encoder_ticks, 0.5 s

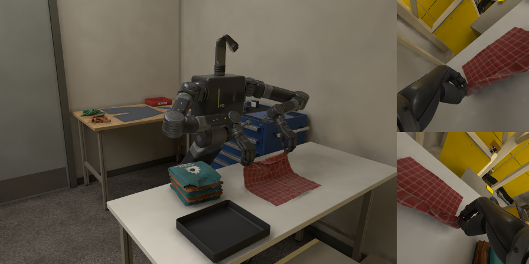R joints 67 48 -86 131 32 -85 84, 392 -141 930, 1 0 -100, 100 1 1, 0, tips 17 46 122, 22 58 126, 4 54 125, -13 51 121, -28 53 110. L joints 71 52 -91 133 31 -83 86, 390 158 930, 3 1 -100, -100 -1 -3, 0, tips 18 -46 121, 23 -59 126, 4 -54 124, -13 -52 122, -28 -53 109. Torso joints 342. Base. Camera 1322 -1121 1482, -77 57 -29, 59 81 2
2812,2597,1069,3544,2412,1076,3001,0,17,46,122,22,58,126,4,54,125,-13,51,121,-28,53,110,2856,2634,1011,3563,2400,1105,3031,0,18,-46,121,23,-59,126,4,-54,124,-13,-52,122,-28,-53,109,342,0,0,2048

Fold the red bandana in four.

2841,2569,1101,3430,2520,1119,2921,0,18,62,114,20,43,120,5,49,122,-13,51,121,-28,53,110,2892,2614,1021,3463,2482,1159,2969,0,18,-61,114,20,-43,120,4,-50,122,-13,-52,122,-28,-53,109,342,0,0,2048
